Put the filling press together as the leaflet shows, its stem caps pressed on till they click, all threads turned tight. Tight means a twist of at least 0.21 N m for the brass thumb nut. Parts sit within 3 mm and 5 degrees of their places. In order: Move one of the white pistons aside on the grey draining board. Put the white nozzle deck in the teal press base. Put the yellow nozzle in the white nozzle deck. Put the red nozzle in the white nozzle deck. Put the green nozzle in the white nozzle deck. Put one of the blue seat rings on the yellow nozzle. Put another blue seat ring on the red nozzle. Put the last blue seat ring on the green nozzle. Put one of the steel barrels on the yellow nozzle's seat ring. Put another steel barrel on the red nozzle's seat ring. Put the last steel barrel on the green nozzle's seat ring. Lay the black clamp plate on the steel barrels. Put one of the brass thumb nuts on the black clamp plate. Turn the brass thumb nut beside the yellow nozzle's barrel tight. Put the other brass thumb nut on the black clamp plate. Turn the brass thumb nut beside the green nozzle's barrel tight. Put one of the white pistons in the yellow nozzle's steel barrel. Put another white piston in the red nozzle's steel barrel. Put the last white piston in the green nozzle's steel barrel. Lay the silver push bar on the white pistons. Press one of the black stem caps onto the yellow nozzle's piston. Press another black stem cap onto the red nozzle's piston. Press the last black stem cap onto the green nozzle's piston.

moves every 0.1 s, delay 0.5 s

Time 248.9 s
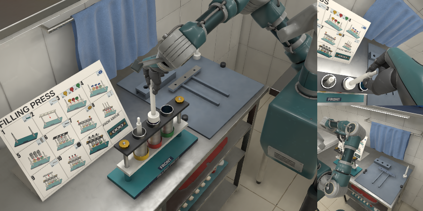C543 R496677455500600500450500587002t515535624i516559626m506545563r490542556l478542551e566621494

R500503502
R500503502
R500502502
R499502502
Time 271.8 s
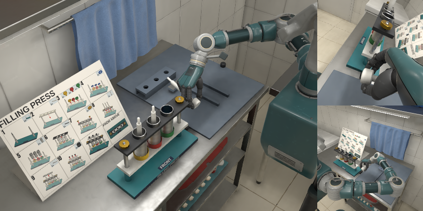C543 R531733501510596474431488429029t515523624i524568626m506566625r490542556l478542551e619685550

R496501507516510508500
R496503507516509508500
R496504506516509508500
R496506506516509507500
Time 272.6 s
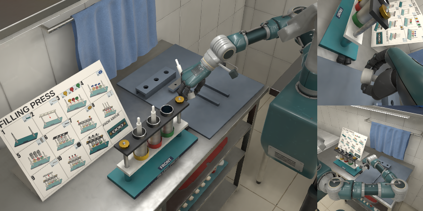C543 R527732511481596520414493449029t515523624i524568626m506566625r490542556l478542551e630678550

R495512504518509505500
R495514503518509504500
R496516502518508503500
R497518501517508503500
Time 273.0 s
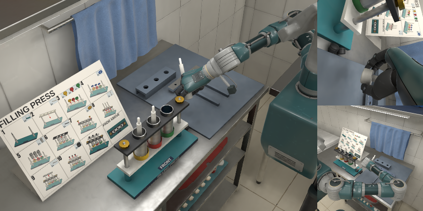C543 R525735514477586545409496460029t515523624i524568626m506566625r490542556l478542551e625683550

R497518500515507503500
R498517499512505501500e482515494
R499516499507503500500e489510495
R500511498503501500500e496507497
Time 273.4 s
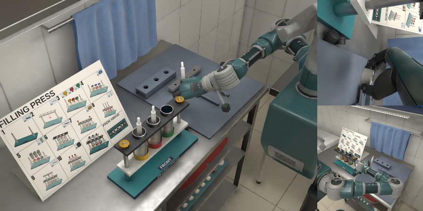C543 R523741517479571567404499471029t515523624i524568626m506566625r490542556l478542551e615692549

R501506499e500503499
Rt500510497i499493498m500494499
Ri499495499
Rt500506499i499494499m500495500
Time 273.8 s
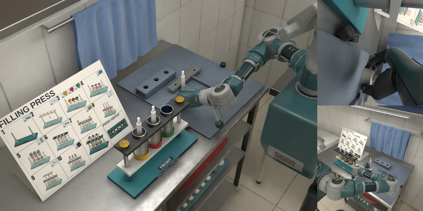C543 R522747518483559579402500479028t515524624i524568626m506566625r490542556l478542551e608698546

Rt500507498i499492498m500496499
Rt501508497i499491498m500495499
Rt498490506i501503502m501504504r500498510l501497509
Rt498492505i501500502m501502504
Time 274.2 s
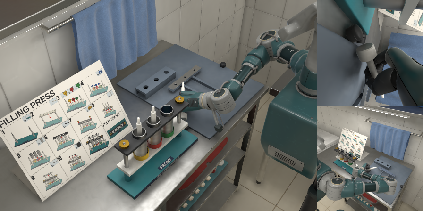C543 R522749518483558579402500479000t517546618i522556623m506554621r490542556l478542551e607700545

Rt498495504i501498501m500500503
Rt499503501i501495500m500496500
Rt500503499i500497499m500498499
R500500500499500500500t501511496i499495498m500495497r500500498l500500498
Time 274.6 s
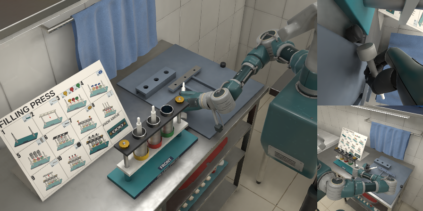C543 R522749518483558579402500479000t517545621i523555624m506552623r490541558l479541553e607700545

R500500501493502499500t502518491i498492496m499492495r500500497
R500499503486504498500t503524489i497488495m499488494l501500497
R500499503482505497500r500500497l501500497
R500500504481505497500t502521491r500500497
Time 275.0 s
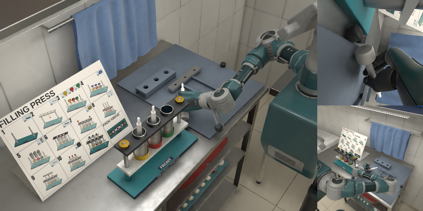C543 R522749518483558579402500479000t515540625i524553626m506552626r490540566l479539560e607700545

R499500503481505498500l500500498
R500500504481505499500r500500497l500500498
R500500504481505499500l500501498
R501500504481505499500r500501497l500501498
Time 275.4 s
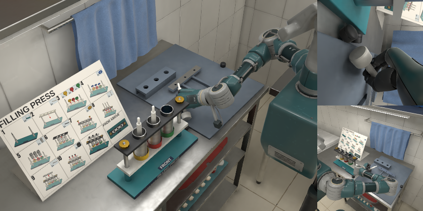C543 R522750519487569571402500483000t516545623i524551625m509550624r490540563l479539557e609699546

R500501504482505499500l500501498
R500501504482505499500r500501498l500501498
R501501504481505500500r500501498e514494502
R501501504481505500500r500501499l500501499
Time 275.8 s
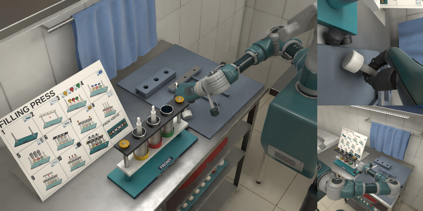C543 R522751520495586551401500490000t516545623i524551625m508550624r490540560l479539554e614696547

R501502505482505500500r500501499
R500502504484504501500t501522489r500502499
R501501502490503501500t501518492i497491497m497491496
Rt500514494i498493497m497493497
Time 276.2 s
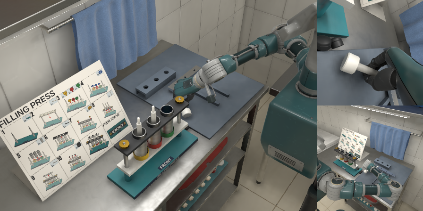C543 R523752521499597522400500498000t516545623i524551625m508550624r490541557l478541552e621693549

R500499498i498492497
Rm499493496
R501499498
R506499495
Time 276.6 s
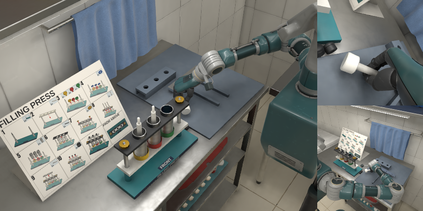C543 R523753523500600502400500503000t516545623i524551625m508550624r490543556l478542551e624693549

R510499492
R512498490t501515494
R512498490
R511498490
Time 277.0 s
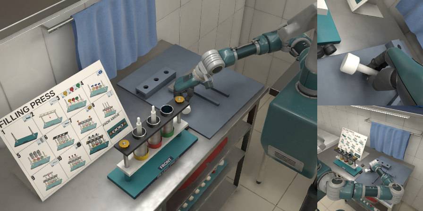C543 R523753522500600500400500504000t515545623i524551625m505549624r490543556l478542551e625693549

R510499491t501510496i498495498m500495498
R506499494t500503499i499498499m500499499
Rt500499500i500501500m500501500
Rt500499500i500501500m500501500
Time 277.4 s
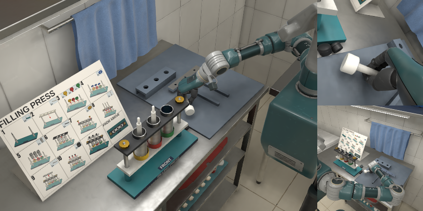C543 R527752520500600500400500504000t515545623i524551625m505549624r490543556l478542551e628693549

Rt500499500i500502500m500502500
Rt500498500i500502500m500502500
Rt500493500i500507500m500507500r500499502l500499501
Rt499489500i500510499m500510500r500498504l501498503
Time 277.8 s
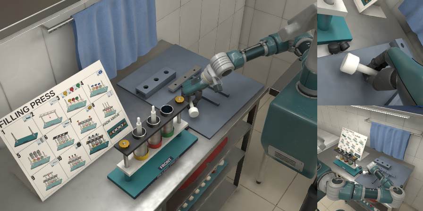C543 R530752517500600501400500504000t515544624i524552625m505550625r490543556l478542551e631693548

Ri499507499m501508500r500496505l501498505
Ri499503500m501505500r500499506
Rt500496501i499502501m501504501
Rt500493501i500506501m500508501r500501503l500500502
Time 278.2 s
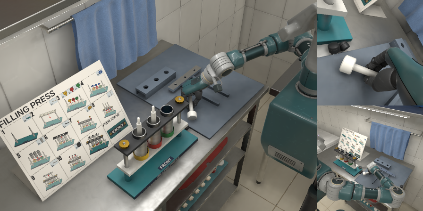C543 R530752517500600500400500504000t515540624i525556625m505554625r490543556l478541551e631693548

Ri500506500r500500502
Rm500504500r500500502l500500502
hold
Rr500499501l500500502
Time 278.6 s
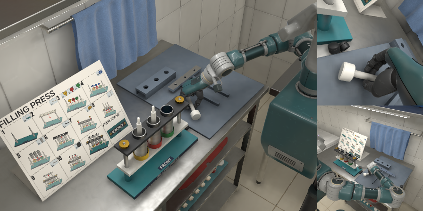C543 R530752517500600500400500504018t515531624i524563625m506563625r490541563l479539556e631693548

hold
hold
R500497499
R500489499
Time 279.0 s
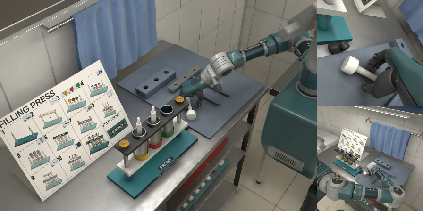C543 R530752517500600500400500504029t514525625i524569625m506569626r490541565l478539558e631693548

R500480500
R499475503500498500500
R499476509500496500500e504484502
R497481519500493500500
R496485527500490500500
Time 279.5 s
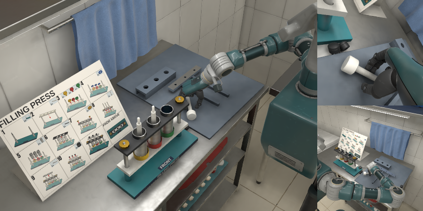C543 R530751517500600500400500504030t514524625i524569625m506569626r490540566l478539560e631692549

R495489527500490500500
R496491521500492500500
R498495511
hold
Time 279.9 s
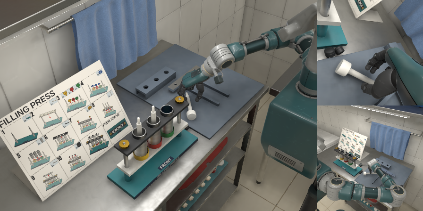C543 R530743519500600500400500501030t514524625i524569625m506569626r490540566l478539560e632688549

R500500499500500500500
hold
hold
hold
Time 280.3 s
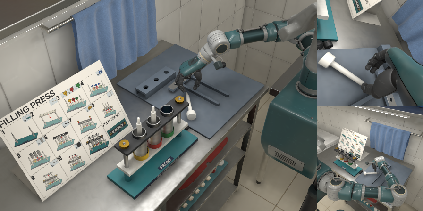C543 R528738530500600500401500488030t514524625i524569625m506569626r490540566l478539560e633685550

hold
Rt501498500i500503501m500499499
Rt500490501i498512502m499489492
Rt500477501i496524501m499478476
Rt500470499i496530498m499479462
Rt500474497i494523497m502487464
Rt501485497i495512497m501495478
hold
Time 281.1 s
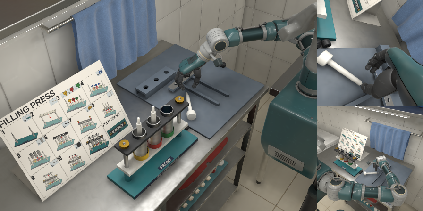C543 R528738531500600500401500487030t515524625i524570625m506569625r490540566l478539560e633685550

Rm500500495
Rt500499500m500501496
hold
Rm500500498
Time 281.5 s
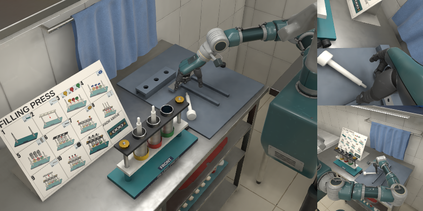C543 R528738531500600500401500487067t515492624i517604625m506544583r490540566l478539560e633685550

Rm500500499
hold
hold
hold
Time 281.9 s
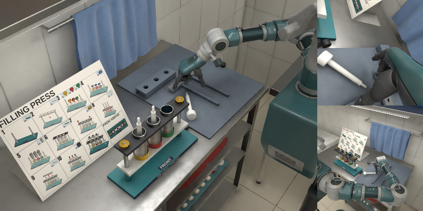C543 R528738531500600500401500487072t515488623i515605624m506543575r490540566l478539560e633685550

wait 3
R501501499t500504501i500490502
R501503499t500509501i500485501
R500504499500501500500t500511501i500484501
R500504499t500513500i500488500
R500504499501501500500t500512500i500488500
R500504499501501500500t500512500i500488500
R500504499500501500500t500512500i500488500
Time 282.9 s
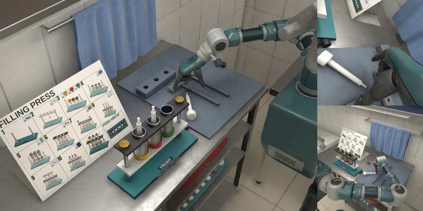C543 R528738531500600500401500487066t515490624i515599625m506543574r490540566l478539560e633685550

R500504499500501500500t500511500i500489500
R500504499500501500500t500510500i500495500
R500504499500501500500t500509500i500496500
R500504499500502500500t500499500i500497500
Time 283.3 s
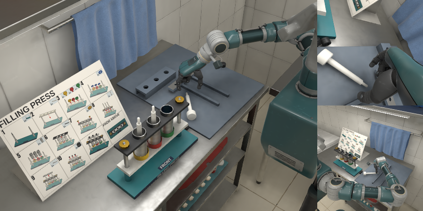C543 R528740531500600501401500488038t515508624i515579625m506543574r490540566l478539560e633686549

R500504499t500502499i500492499m500500497r500501498l501500498
R500504499t500503500i499500500m500500501r500501500l501500500
R500504499500501500500t500504500i500498500m500500501
R500504499t500506499i500497499m500500498r500500498l500500498
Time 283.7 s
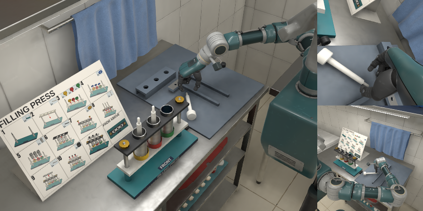C543 R528742532500600500401500490021t515521624i515570625m506543574r490540566l478539560e633686549

R500504499500501500500t499500500i500501500m500501500r500500501l500500501
R500504500t500501500m500500501l500500501
R501504499501501500500
R501506499i500502500
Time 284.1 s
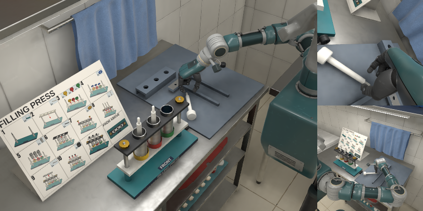C543 R528744532500600500400500491017t515523624i515566625m506543573r490541565l479539559e633687549

R500509499
R500511499
R500511499
R500510499
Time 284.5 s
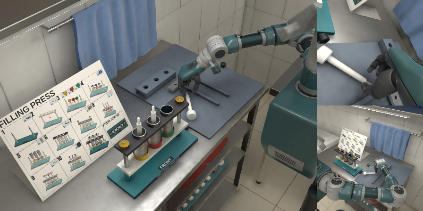C543 R528746532500600500400500492015t515525624i515567625m506544574r490541566l479539560e632688549

R500509498
R500506498
hold
hold
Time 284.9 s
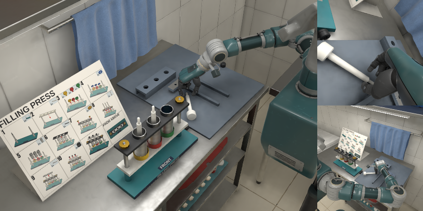C543 R528750532500600501400500493015t515526624i515568625m506543574r490541566l479539560e632689549

Rt500502500i500498500
Rt500504500i500496500
hold
Rt500504500i500496500
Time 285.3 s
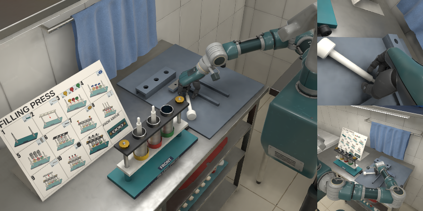C543 R528753532500600500400500493015t515526624i515568625m506543574r490541566l479539560e632691549

Rt500503500i500496500
Rt500503500i500496500
Rt500503500i500495500
Rt499503500i500495500
Rt499503500i500497500
Rt500502499i501497499r500500499l500500499
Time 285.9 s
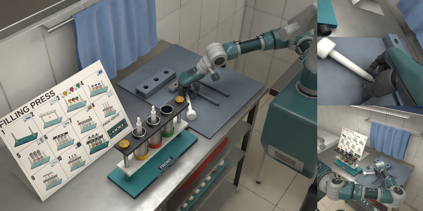C543 R528753532500600500400500493009t515530624i516564625m506543574r490541566l479539560e632691549

Rt501505498i501495498m500500497r500500497l500500497
hold
Rt501506499i501494499m500500497r500500497l500500497
Rt500506499m500500497r499500497l500500498
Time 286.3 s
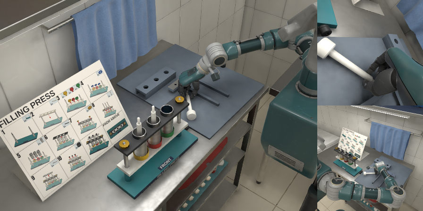C543 R528753532500600500400500493004t515532624i515560626m506543574r490541566l479539560e632691549

Rm500500497l500501498
Rm500500497r500501497l500501498
hold
R500499499i500494498m500501498
R500495499
R500491499
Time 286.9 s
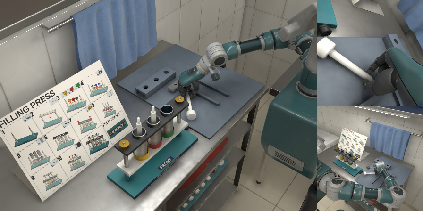C543 R528753532500600501400500493003t516533624i516559626m506544570r490540562l478539556e632691549

R500486499
R500482499
R500479497e500490501
R500478495e500490501
R500477493e500491501
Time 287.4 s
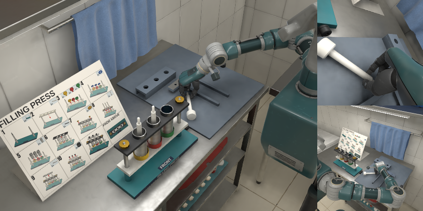C543 R528752532500600500400500493004t515533624i516559626m506545567r490541559l478540554e632690549

R500477491e500493501
R500477490e499492501
R500478487e499492501
R501480485499500500500
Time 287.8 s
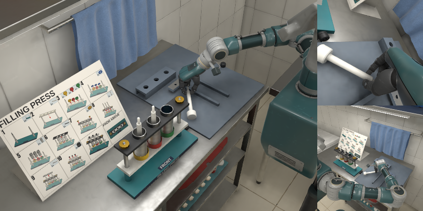C543 R528745532500600501400500493004t515533624i516559626m506545567r490541559l478540554e633687549

R501481483
R501483483
R500485481
R500488479t501505499i500496499
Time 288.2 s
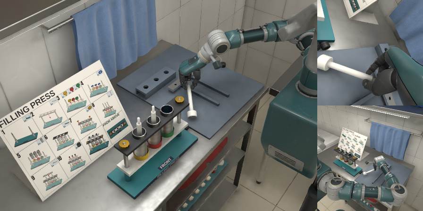C543 R528736529500600501400500493004t515533624i516559626m506545567r490541559l478540554e632684550

R501490478m500499501
R501492477r500500501
R501494478t501504499l501500501
R500496482
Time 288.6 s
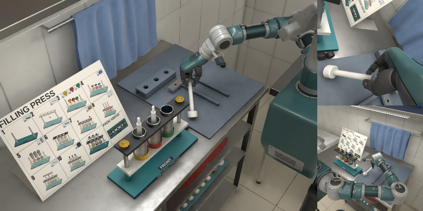C543 R529728522500600500400500493004t515533624i516558626m506545567r490541559l478540554e631681550

R501497485t501505499i501495498
R501498488t500503499i501496499
R500499490
R500500494t499498501i500502501m500500507r500499506l500499505
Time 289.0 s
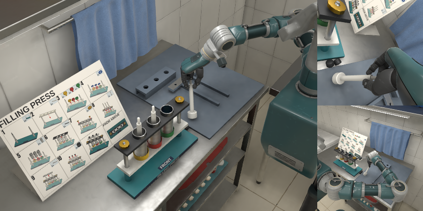C543 R529725514500600500400500493003t515534624i516559626m507544568r490541559l478540554e629681550

Rt499500501i500499501
Rt499501501i500498501
Rt499504500i500496500
Rt500504500
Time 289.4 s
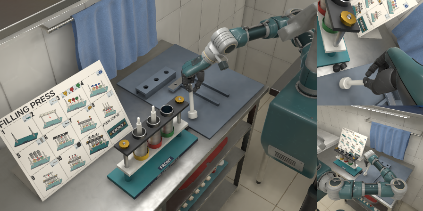C543 R529723508500600500400500493000t516538623i517554624m507544568r490541560l479540555e626680550

Rt500504500
Rt500502499i500497499
Rt500505498i501493498m500500497r500500498l500500498
Ri501494498r500500497
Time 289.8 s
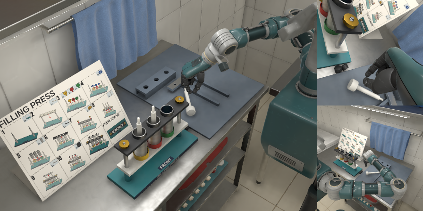C543 R529723507500600500400500493000t515538624i517553626m507544574r490540566l479539560e626680550

Rm500500497l500500497
Rm500500497r500500497
Rt500505499i500498499
Rt500504499i500499500m500500499r499500499
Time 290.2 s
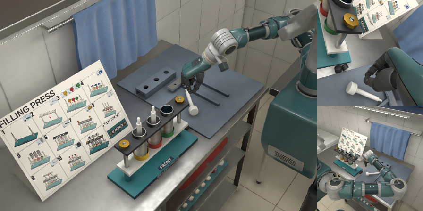C543 R529723507500600500400500493000t515540624i517552626m507544574r490540566l479539560e626680550

Rm500500501r499500501
Ri501500500m500500502l500500501
Rt501506498i501497499m500500501
R500500500l501500500
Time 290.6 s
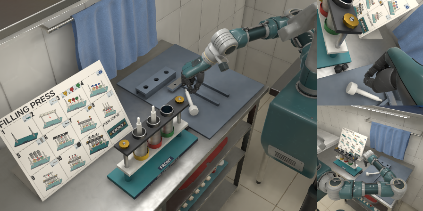C543 R529723507500600500400500493000t515539624i517549625m507544571r491540563l479539557e626680550

R502505504497500500500t500500499i499504500l501500500
R503510509493499500500t500490500i498514501m500500502r500500502l500500502
R504514514488499499500t500485500i498520501m500500503
R504515516485498499500i498520500r500500502
R503515517484498499500i499510499r500500502
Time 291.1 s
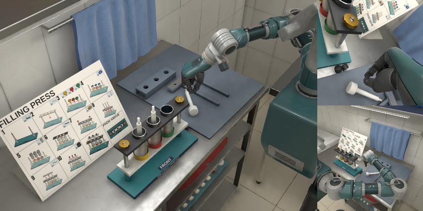C543 R529723507500600500400500493000t515539624i518550625m507544571r490540563l478539557e626680550

R502514516484498499500
R501514515484499499500
R500514514484499498500
R499514515484498498500
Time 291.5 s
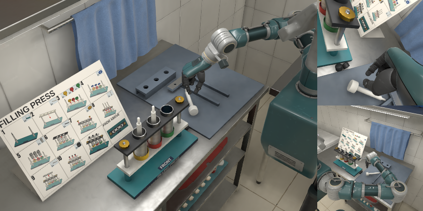C543 R531728511502599487400500492011t515528624i516565626m507544573r490540565l478539559e632684550

R498514515484498498500
R498515516484499498500
R498515515486499499500
R498513513489499499500
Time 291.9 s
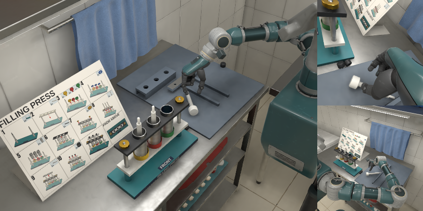C543 R531733517504594467401500489018t515524624i515571625m507544574r490540566l478539559e635687549

R498510510493499499500
R499505505496499499500
R500501500499500500500t500501500
hold
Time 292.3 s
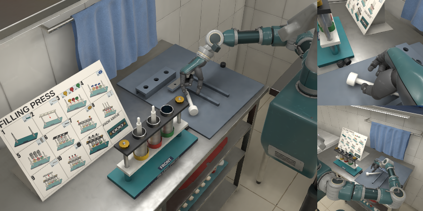C543 R530739524508582444401500486019t515524624i515571625m507544574r490540566l478539559e631695548

hold
R501507493
R501514488
R501516485e500504499
